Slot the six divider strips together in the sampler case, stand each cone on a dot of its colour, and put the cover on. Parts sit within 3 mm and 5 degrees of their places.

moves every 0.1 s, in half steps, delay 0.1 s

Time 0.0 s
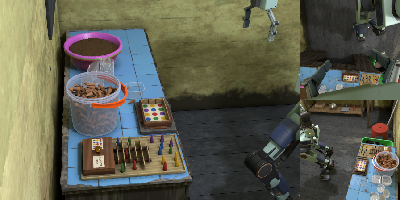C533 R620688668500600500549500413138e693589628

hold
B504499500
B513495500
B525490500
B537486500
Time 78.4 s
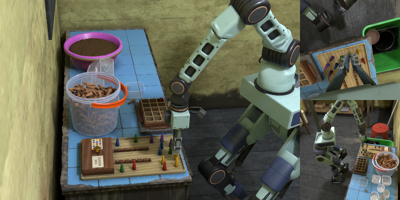C533 R535760573500600500514500401007e581618562

R490440546
R482460576
R476484596
R474498606e460502544
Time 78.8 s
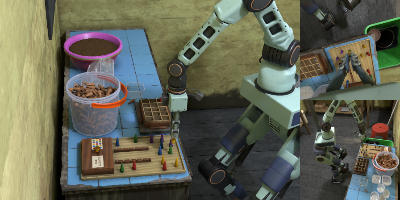C533 R532750585500600499514499401007e584610568

R474500606e458506542
R474502606e458508546
R474502606e460510550
R476500606e460512552
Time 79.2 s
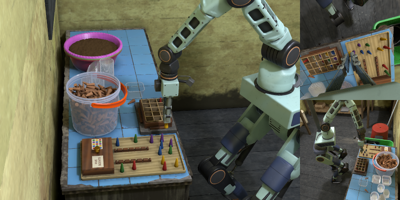C533 R526750608500600499514499401007e575611579

R476500604e462512552
R474500606e462516554
R474500606e464520554
R476500604e466522554
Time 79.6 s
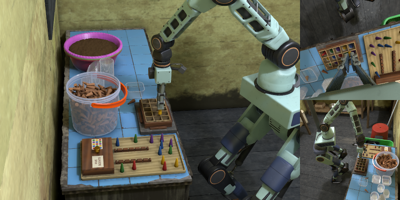C533 R521750632501600499514499401007e566614591

R476500600e468522554
R480502586e474520546
R484502568e480518538
R488502548e486514528
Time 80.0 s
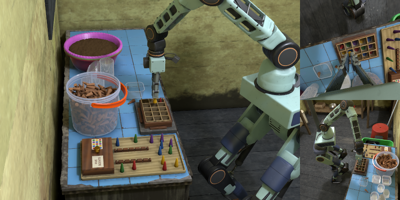C533 R516750652501600499514499401007e559619603

R490506534e490512518
R494506518e494508510
R500506504e498504502
R500504500e500500498
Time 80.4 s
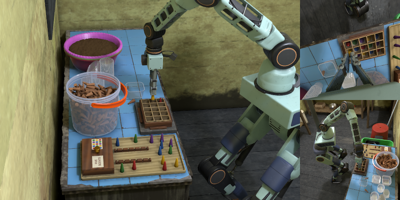C533 R515751658501600500514500401007e556622608

Re500500498
hold
hold
R500512500
R500526500
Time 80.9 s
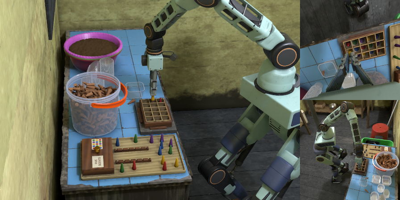C533 R515751658500600500514500401007e556623608

R500532500
R500528500500500502500
R500522500
R500514500
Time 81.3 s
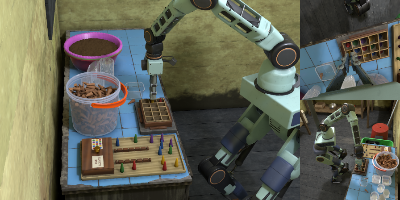C533 R515758658500600500514500401007e554626609

R498508500
R500504500500500500513
hold
hold
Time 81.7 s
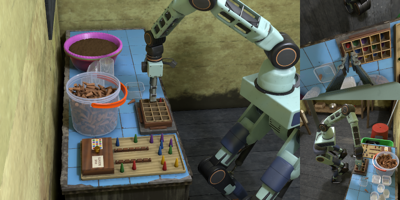C533 R515759658500600500514500401010e553627610

hold
hold
hold
R500486500
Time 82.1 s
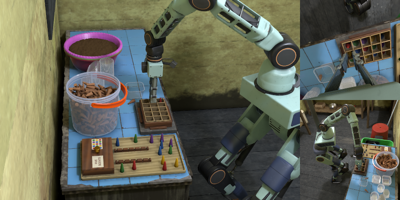C533 R515760658500600500514500401020e553627610

R498474494
R490476468
R482488438
R474496418e504500442
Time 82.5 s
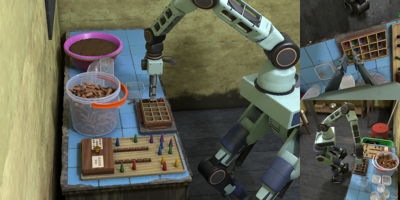C533 R514756656499600500514500401020e555624607

R472500408e504504436
R470502402
R470500400
R470500400
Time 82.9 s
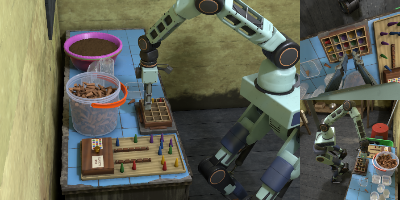C533 R508755636500600500513500401020e556624594

R470500402
R470500406
R474500414
R478504426
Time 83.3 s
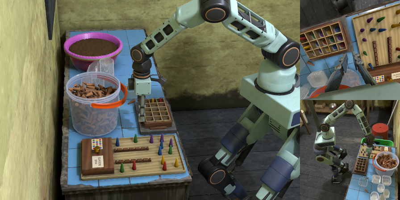C533 R501755615500600500514500401020e558626582

R480506438e504518464
R486510458
R492514474
R496512488
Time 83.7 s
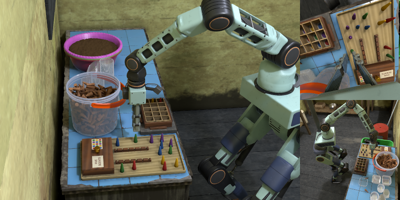C533 R497756601500600500514500401020e559630575

R498508496
hold
hold
hold
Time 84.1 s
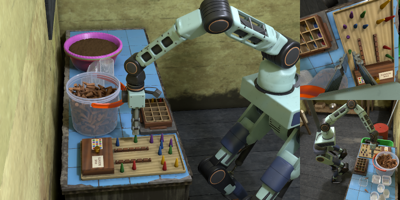C533 R496758599500600500514500401020e559631574

R502508502
R502518502
R502522500
R500520500
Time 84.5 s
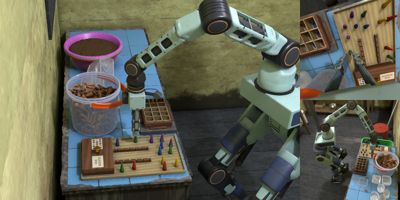C533 R497761600500600500514500401020e558632575

R498514500
R500510500
hold
hold
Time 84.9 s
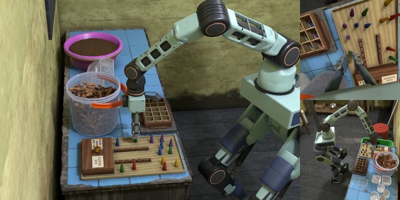C533 R497764600500600500514500401020e557634575

hold
R500500500500500500487
hold
hold
hold
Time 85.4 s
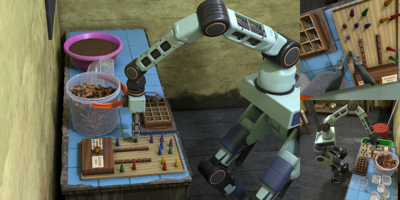C533 R497764600500600500514500401010e557634575

hold
hold
R500488500500500500497
R500466500
R502446510
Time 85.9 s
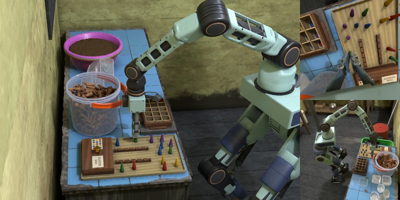C533 R497763600500600500514500401007e557634575

R504436530
R508446556
R514472582e498482536
R516492598
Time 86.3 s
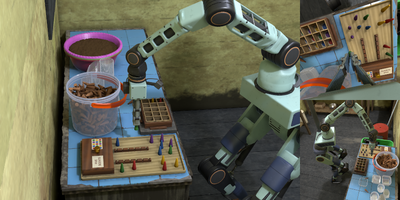C533 R498751606499600500514500401007e561626578

R516500598
R518500600
R518500600
R516500598
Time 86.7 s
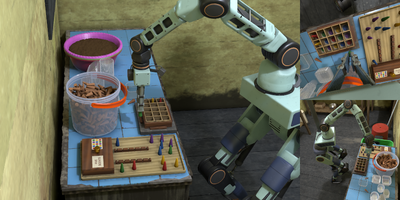C533 R502750628500600500514500401007e558624589

R514500594
R514500584
R512500570e488508534
R510502552
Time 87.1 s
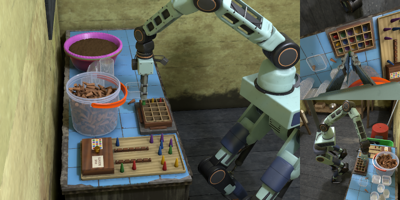C533 R505750648500600499514499401007e555624602

R506506538
R504506522
R502506508
R500506502
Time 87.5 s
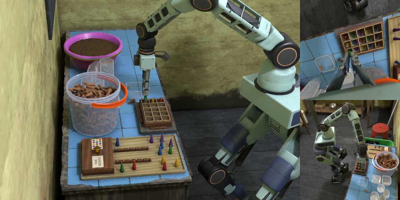C533 R507751657500600500514500401007e553626606

hold
R500500500
hold
hold
R500512500
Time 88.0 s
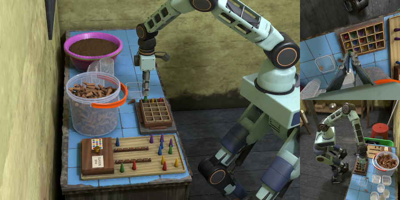C533 R507751657500600500514500401007e553626607

R500526500
R500532500
R500530500
R500524500
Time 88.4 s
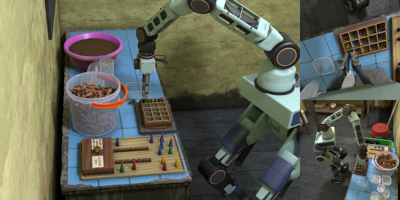C533 R507756657500600500514500401007e552629607

R500518500
hold
R500504500500500500513
hold
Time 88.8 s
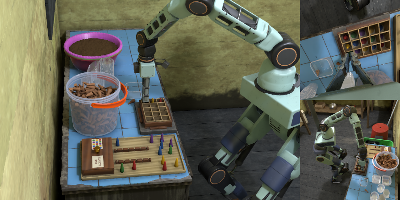C533 R507759657500600500514500401007e550631608

hold
hold
hold
hold
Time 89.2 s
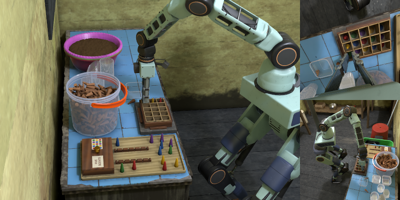C533 R507760657500600500514500401018e550631608

R500486500
R502472494
R510474466
R522488432
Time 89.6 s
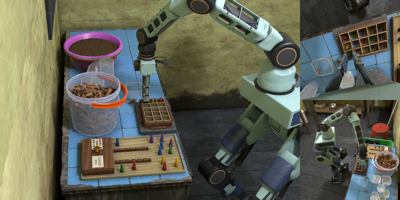C533 R507756656500600500514500401020e551629608

R530496410e528472440
R534498400
R534500396
R534500396
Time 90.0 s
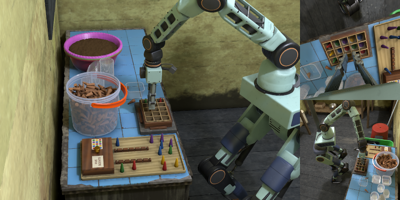C533 R514755636499600500514500401020e558622596

R534500398
R534500398e538484440
R534500398
R534498400
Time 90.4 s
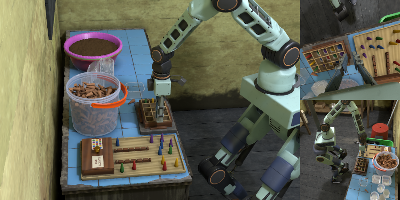C533 R521755613499600500513500401020e566617584

R534500402
R532500406
R528502416
R522506432
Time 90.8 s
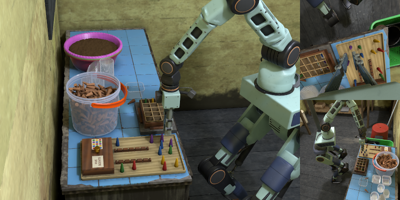C533 R528755592499600500513500401020e575614573

R514512454
R510516472
R504514488e498510486
R502508496e496508490
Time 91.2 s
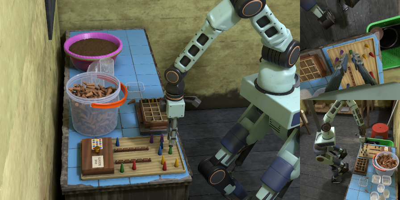C533 R531758583500600500513500401020e579615568

Re498502498
hold
hold
R500500500
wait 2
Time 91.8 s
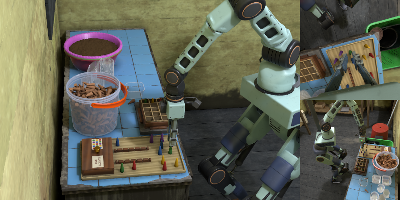C533 R531758583500600500514500401020e578616566

R496508500
R494518500
R496522498
R498518498
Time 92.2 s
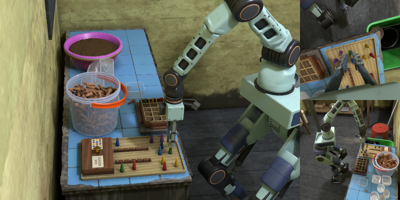C533 R530761583500600500514500401020e577617566

R498512500
R500510500
hold
hold
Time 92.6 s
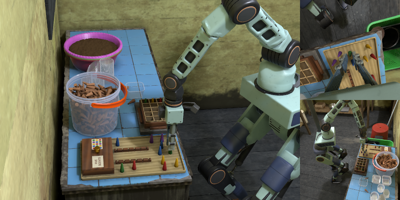C533 R530764583500600500514500401020e574619566

hold
R500500500500500500487
hold
hold
hold
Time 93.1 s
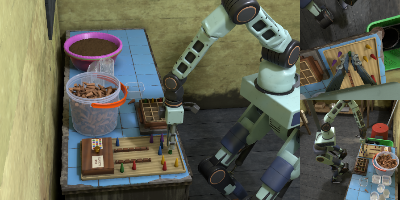C533 R530764583500600500514500401007e574619566

R500488500
R500464500
R498446512
R496438532
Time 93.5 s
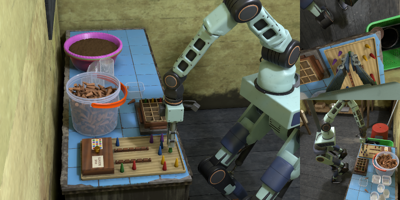C533 R530760582500600499514500401007e577617566

R494450556
R492472580
R490492596
R490498600
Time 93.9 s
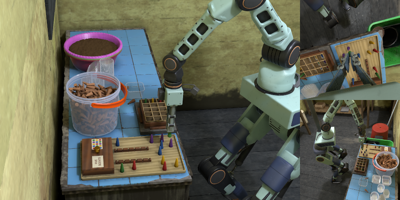C533 R529750594499600499514500401007e579611574

R492500602e466506544
R490500602
R490502598
R490502600
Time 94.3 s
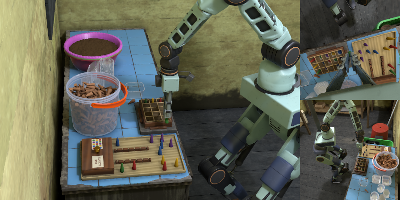C533 R527750616500600499514499401007e572611584

R490500598
R492500594
R492500582
R494500570
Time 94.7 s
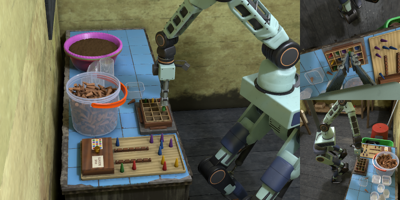C533 R525750638500600499514499401007e565613597

R496502554
R496504538e486512514
R498506522
R498506510
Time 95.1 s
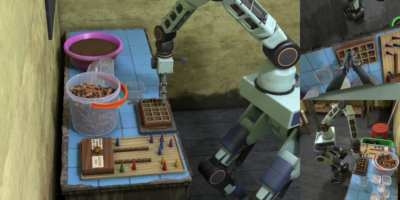C533 R524750650500600499514499401007e562616604

R498506502
hold
R500500498
hold
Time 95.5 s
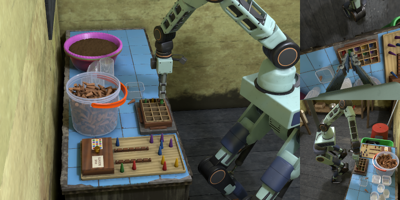C533 R524751651500600500514500401007e561617604

hold
R500514500
R502526500
R502530500
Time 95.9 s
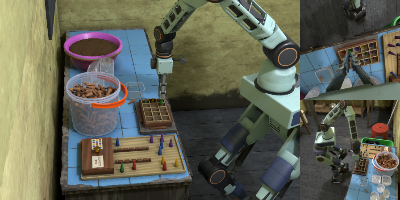C533 R524752651500600500514500401007e560617604

R502528498
R500524500
R500516500
R500508498
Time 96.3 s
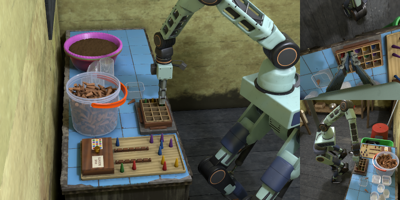C533 R524758651500600500514500401007e557621606

R498502500500500500513
hold
R500502500
hold
